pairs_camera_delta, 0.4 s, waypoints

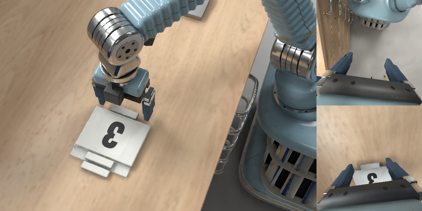R -69 -1 808, 0 50 87, 93 33 -19, 94. L 397 79 582, 0 50 87, 92 33 -19, 94. Camera 731, 0 -50 -87

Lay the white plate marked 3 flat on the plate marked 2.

R: position x=+6 y=-45 z=-50 | L: position x=+0 y=+0 z=+0 rotation rx=+0.0 ry=-0.1 rz=+0.0
